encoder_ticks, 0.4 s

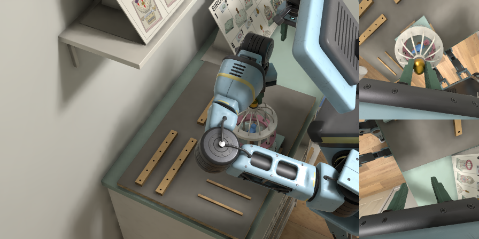R joints 142 55 -82 120 114 -106 -14, 400 -242 1063, 0 0 -100, 99 -12 0, 52. L joints 137 21 -78 107 110 -102 41, 407 45 1057, 0 0 -100, -75 -66 0, 24. Torso joints 363. Base. Camera 41 997 2196, 35 -53 -77, -87 -49 -6
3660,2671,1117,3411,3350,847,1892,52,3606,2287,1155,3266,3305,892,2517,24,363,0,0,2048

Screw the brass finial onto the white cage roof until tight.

3665,2669,1119,3409,3353,844,1892,52,3557,2273,1215,3265,3273,838,1904,0,361,0,0,2048
